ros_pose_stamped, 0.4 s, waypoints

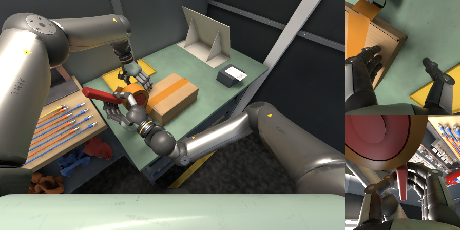R 446 207 256, 64 76 13, -52 56 -65, 16, tips 0 -18 144, 23 16 146, 0 15 146, -23 15 146. L 658 175 108, -18 -21 -96, 34 90 -26, 93, tips 0 56 145, 23 -54 146, 0 -54 146, -23 -56 146. Base. Head 0 55. Camera 126 1 624, 57 0 -82, 0 -100 0
right_pose: {position: {x: 0.4457, y: 0.2065, z: 0.2555}, orientation: {x: -0.467, y: 0.463, z: 0.061, w: 0.751}}
right_gripper: {position: 0.0155}
right_thumb: {thumb_x: 0.0000, thumb_y: -0.0178, thumb_z: 0.1443}
right_index: {index_x: 0.0230, index_y: 0.0162, index_z: 0.1456}
right_middle: {middle_x: 0.0000, middle_y: 0.0155, middle_z: 0.1458}
right_ring: {ring_x: -0.0230, ring_y: 0.0148, ring_z: 0.1465}
left_pose: {position: {x: 0.6579, y: 0.1752, z: 0.1080}, orientation: {x: -0.183, y: -0.973, z: 0.120, w: 0.071}}
left_gripper: {position: 0.0928}
left_thumb: {thumb_x: 0.0000, thumb_y: 0.0561, thumb_z: 0.1445}
left_index: {index_x: 0.0230, index_y: -0.0544, index_z: 0.1462}
left_middle: {middle_x: 0.0000, middle_y: -0.0544, middle_z: 0.1463}
left_ring: {ring_x: -0.0230, ring_y: -0.0557, ring_z: 0.1463}
base: {forward: 0.0000, left: 0.0000, turn_left: 0.000}
head: {pan: 0.000, tilt: 0.961}

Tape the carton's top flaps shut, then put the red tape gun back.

right_pose: {position: {x: 0.4240, y: 0.2309, z: 0.2257}, orientation: {x: -0.539, y: 0.400, z: -0.024, w: 0.741}}
right_gripper: {position: 0.0007}
right_thumb: {thumb_x: 0.0000, thumb_y: 0.0130, thumb_z: 0.1286}
right_index: {index_x: 0.0230, index_y: -0.0028, index_z: 0.1374}
right_middle: {middle_x: 0.0000, middle_y: -0.0029, middle_z: 0.1373}
right_ring: {ring_x: -0.0230, ring_y: -0.0028, ring_z: 0.1389}
left_pose: {position: {x: 0.6567, y: 0.1757, z: 0.1015}, orientation: {x: -0.180, y: -0.975, z: 0.104, w: 0.076}}
left_thumb: {thumb_x: 0.0000, thumb_y: 0.0568, thumb_z: 0.1444}
left_index: {index_x: 0.0230, index_y: -0.0547, index_z: 0.1471}
left_middle: {middle_x: 0.0000, middle_y: -0.0542, middle_z: 0.1463}
left_ring: {ring_x: -0.0230, ring_y: -0.0406, ring_z: 0.1482}
base: {forward: 0.0002, left: 0.0002, turn_left: 0.001}
